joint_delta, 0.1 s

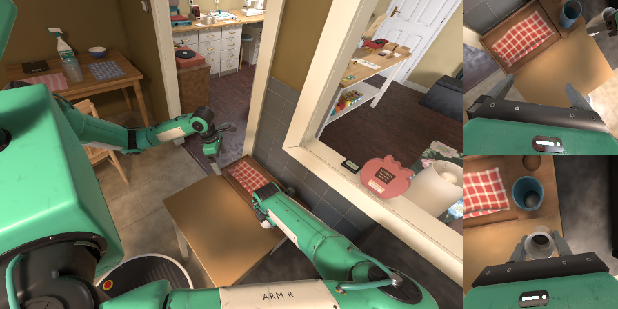R joints 88 35 -121 104 -117 56 -100, 582 -168 126, 26 0 -97, 3 -100 1, 52. L joints 33 22 -37 116 41 -104 8, 545 97 234, 25 -24 -94, -69 -72 0, 110. Torso joints 740. Base. Camera 198 -358 855, 46 53 -71, 80 -60 8

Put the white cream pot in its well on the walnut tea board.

R511475507423562485430490 L501500500500501499500500 B500500500
